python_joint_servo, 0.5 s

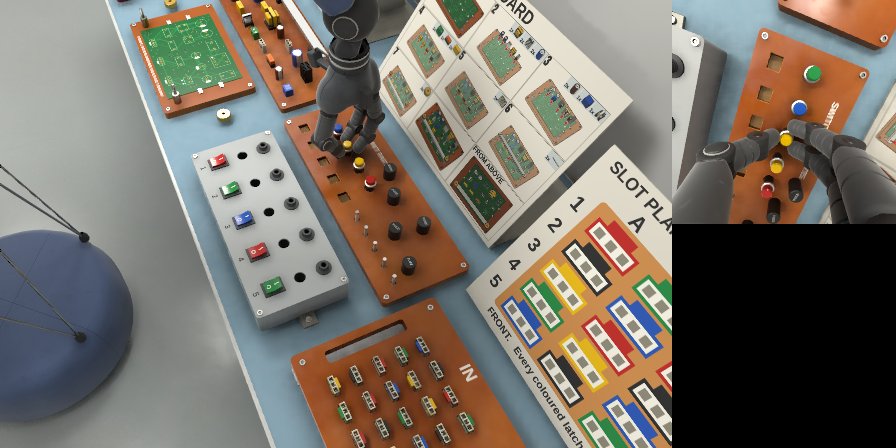R joints -43 137 22 100 -54 26 127, 759 -497 41, 0 1 -100, 99 16 0, 9, tips 0 -17 176, 15 14 178, -15 16 178. Torso joints 565. Base. Camera 393 -1055 779, 30 48 -83, 85 -52 1
arm.servo_j([-0.751, 2.383, 0.391, 1.753, -0.935, 0.455, 2.208])
arm.gripper.move(0.009)
arm.move_thumb(0.000, -0.017, 0.176)
arm.move_index(0.015, 0.014, 0.178)
arm.move_middle(-0.015, 0.016, 0.178)
torso.move(0.565)
base.move(0.000, 0.000, 0.000)

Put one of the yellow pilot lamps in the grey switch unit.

arm.servo_j([-0.695, 2.378, 0.403, 1.765, -0.988, 0.489, 2.139])
arm.gripper.move(0.000)
arm.move_thumb(0.000, -0.014, 0.175)
arm.move_index(0.015, 0.012, 0.177)
arm.move_middle(-0.015, 0.014, 0.177)
